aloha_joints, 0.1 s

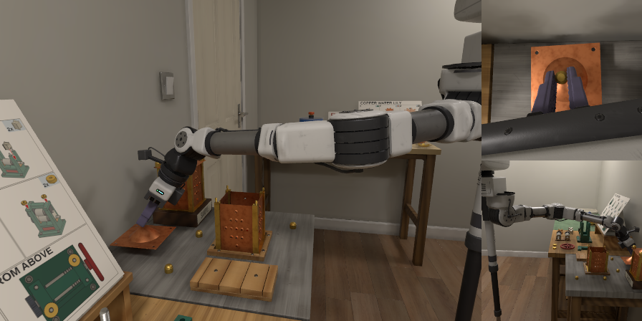R joints -50 88 96 75 -65 -57 134, 963 159 880, 56 12 -82, 22 -98 1, 16. Torso joints 638. Base. Camera 557 794 1188, 24 -94 -23, -97 -24 -2
[-0.870, 1.534, 1.671, 1.306, -1.137, -1.001, 2.335, 0.15, 0.638, 0.000, 0.000, 0.000]

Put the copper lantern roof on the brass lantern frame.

[-0.890, 1.628, 1.630, 1.345, -1.228, -1.058, 2.359, 0.00, 0.633, 0.000, 0.000, 0.000]
